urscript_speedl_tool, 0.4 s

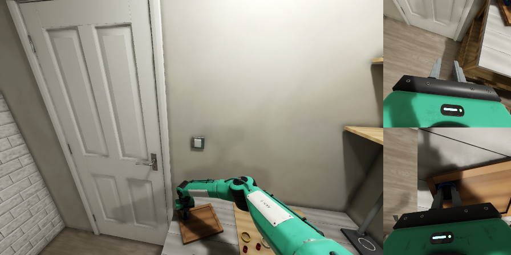R -39 813 602, 1 100 -1, 97 -1 25, 21. L -328 742 175, -1 73 68, 100 1 1, 30. Base. Camera 1605, 0 35 94, 100 0 0

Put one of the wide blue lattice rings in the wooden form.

speedl(in_tool([0.003, -0.001, 0.000, 0.00, -0.01, 0.00]), a=5) # right
rq_move(216) # right
speedl(in_tool([0.000, 0.000, 0.000, 0.00, 0.00, 0.00]), a=5) # left
rq_move(186) # left
set_base([0.000, 0.000, 0.000])
